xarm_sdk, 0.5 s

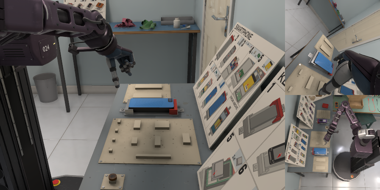R 390 -106 955, 28 -5 -96, 20 98 1, 60, tips 12 -11 103, 13 88 104, 5 36 62, -8 34 56, -18 32 50. Base. Camera 547 -835 1234, -13 90 -41, 99 12 -4
arm.set_servo_cartesian([390.5, -106.4, 954.7, 179.5, 16.6, 168.1])
arm.set_gripper_position(637)
arm.move_thumb(12.4, -10.7, 103.1)
arm.move_index(12.8, 88.2, 104.1)
arm.move_middle(5.3, 36.5, 61.9)
arm.move_ring(-8.3, 33.8, 55.8)
arm.move_little(-17.6, 32.5, 49.7)
base.move(0.0, 0.0, 0.0)

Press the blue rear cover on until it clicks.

finish()
